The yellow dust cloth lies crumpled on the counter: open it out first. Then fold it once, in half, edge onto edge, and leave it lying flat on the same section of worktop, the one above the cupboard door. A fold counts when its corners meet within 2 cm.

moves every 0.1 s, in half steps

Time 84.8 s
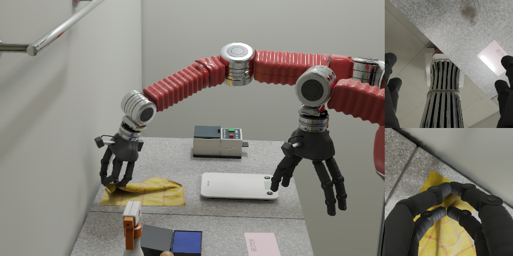C519 R447684658466594510452474584000t518497647i518506648m482503647r482489647e534609695 L562645553500600500433500574126t518574647i518426647m482426647r482574647e638602529

hold
hold
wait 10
R496518509
R489540512
R488544499
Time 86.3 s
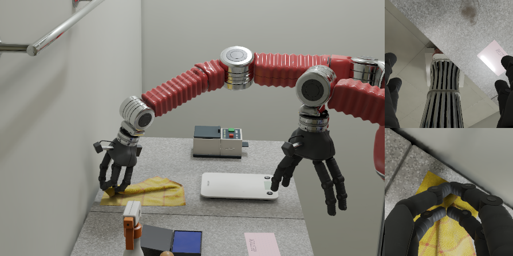C519 R446688659467594510452474584000t518497647i518506648m482503647r482489647e534611694 L562645553500600500433500574126t518574647i518426647m482426647r482574647e638602529

R488532481
R494514482e494508466
hold
hold
hold
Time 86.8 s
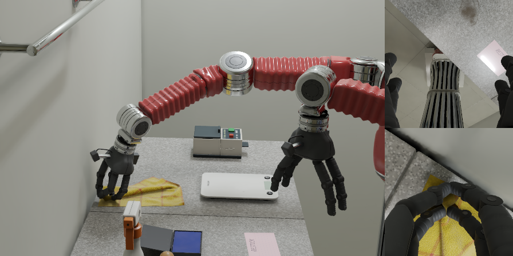C519 R444693656466594510452474584000t518497647i518506648m482503647r482489647e533614688 L562645553500600500433500574126t518574647i518426647m482426647r482574647e638602529

hold
hold
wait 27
R502496500
R500488500
R498482500
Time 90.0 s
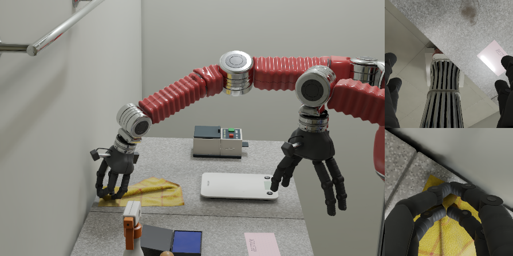C519 R444692656466594510452474584000t518497647i518506648m482503647r482489647e533614688 L562645553500600500433500574126t518574647i518426647m482426647r482574647e638602529

R494484499
R491492496
R490502498
R494508499
R500506500
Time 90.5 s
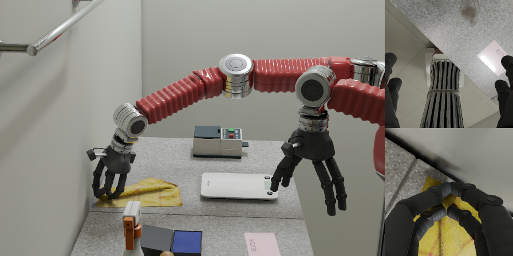C519 R442692655467594510452474584000t518497647i518506648m482503647r482489647e533615685 L562645553500600500433500574126t518574647i518426647m482426647r482574647e638602529

hold
R502498502
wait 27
Rt500531478i500454462m500459466r500544468
Rt500517488i500470479m500474481r500530482
Rt500492498i500500495m500503497r500503496
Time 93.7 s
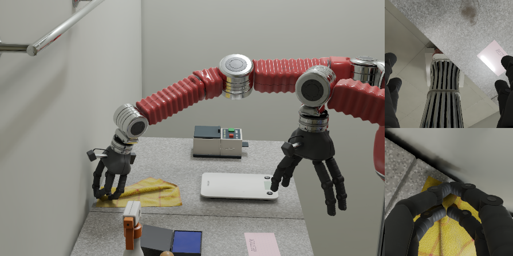C519 R442693655466594510452474584000t518497647i518506648m482503646r482489647e533615684 L562645553500600500433500574126t518574647i518426647m482426647r482574647e638602529

Rt500480500i500518499m500521500r500487500
Rt500481501i500520500m500523501r500484501
Rr500485502
Rt500495500m500507500r500494500
Rm500501500r500499500
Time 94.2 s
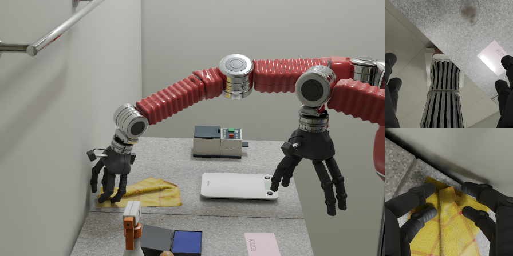C519 R442693655466594509452474584033t518476647i518524646m482526646r482475647e533615684 L562645553500600500433500574126t518574647i518426647m482426647r482574647e638602529

hold
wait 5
R502488502
R502460500
R503434505500504500500
R509422514497514497500
